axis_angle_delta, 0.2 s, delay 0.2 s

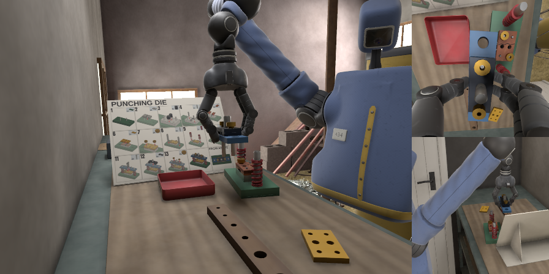R 654 16 176, 1 7 -100, -95 30 1, 42, tips 0 -32 176, 15 32 178, -15 32 178. Camera 1019 638 281, -43 -89 -15, -90 44 -3

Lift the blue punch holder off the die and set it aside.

position: 9.1 4.7 0.5; rotation: 0.93 -0.33 0.18 7.9; gripper: 2.7; thumb: 0.0 3.0 -1.2; index: 0.0 -2.5 -0.8; middle: 0.0 -2.5 -0.8
